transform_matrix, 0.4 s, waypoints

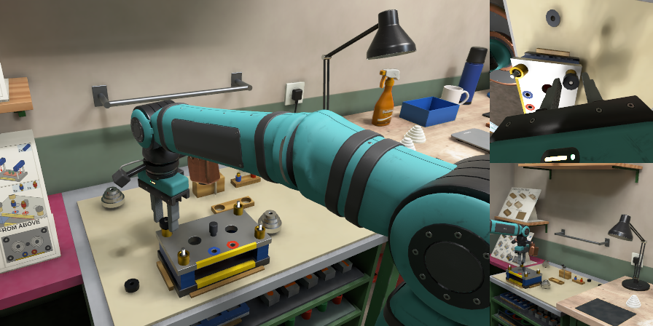R 549 -73 119, 0 0 -100, 100 0 0, 40. Camera 8 333 601, 56 -69 -45, -77 -64 4
matrix: 0.003 1.000 -0.001 0.549 1.000 -0.003 -0.004 -0.073 -0.004 -0.001 -1.000 0.119; gripper: 0.040

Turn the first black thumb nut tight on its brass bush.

matrix: -0.832 0.555 -0.001 0.549 0.555 0.832 0.003 -0.073 0.002 0.001 -1.000 0.119
